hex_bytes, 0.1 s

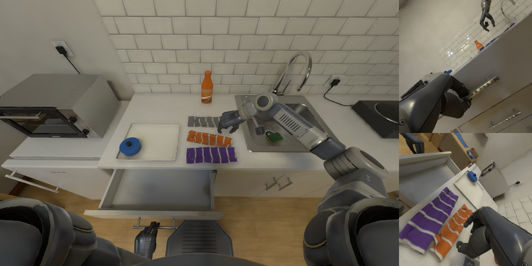R 131 515 416, 0 98 20, -100 0 1, 22, tips 15 21 124, 16 73 126, 7 44 74, -10 40 66, -22 39 59. L -197 740 43, 0 70 72, -1 72 -70, 0, tips 16 -42 122, 24 -51 125, 7 -49 122, -10 -43 56, -22 -42 51. Base. Head 0 52. Camera 1539, 0 78 62, 100 0 0

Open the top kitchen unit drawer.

800800800800800800C528008008008008008008008008008008008008008008007FF7FF7F6800800800FFF7E98A98548127A382C8097C7820800800800800800800800800800800800
